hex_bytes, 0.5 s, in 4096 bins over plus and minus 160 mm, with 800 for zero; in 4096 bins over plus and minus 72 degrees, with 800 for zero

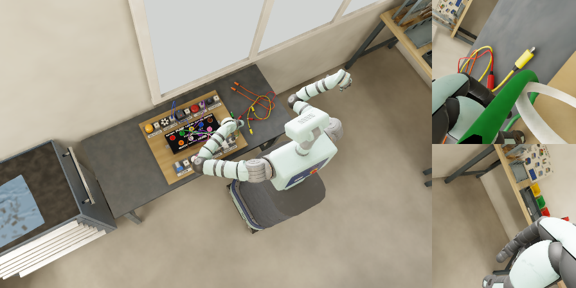R 881 1635 948, 16 97 -20, 79 0 61, 11, tips 13 23 104, 13 55 105, 5 37 62. L 270 1848 772, -9 98 15, -87 0 -50, 10, tips 13 -23 104, 13 -56 106, 5 -37 62. Base. Camera 2694, 7 94 33, 100 -7 0

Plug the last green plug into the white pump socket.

800800800800800800DE8800800800800800800800800800800800800800800800FFF7F47A480180F87F802800800800800800800
